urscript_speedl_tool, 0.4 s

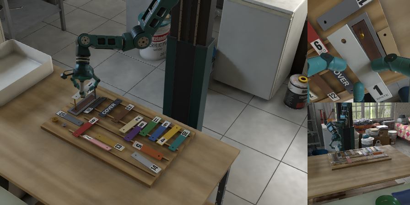R -284 1202 1520, 0 100 0, 4 0 100, 42, tips 0 -30 137, 26 15 136, -24 14 136. Base. Camera 1326, 2 64 77, 100 -3 0

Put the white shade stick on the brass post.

speedl(in_tool([0.025, 0.036, 0.012, 0.01, -0.02, 0.04]), a=5)
rq_move(209)
set_thumb([0.000, 0.000, 0.000])
set_index([0.000, 0.000, 0.000])
set_middle([0.000, 0.000, 0.000])
set_base([0.000, 0.000, 0.000])
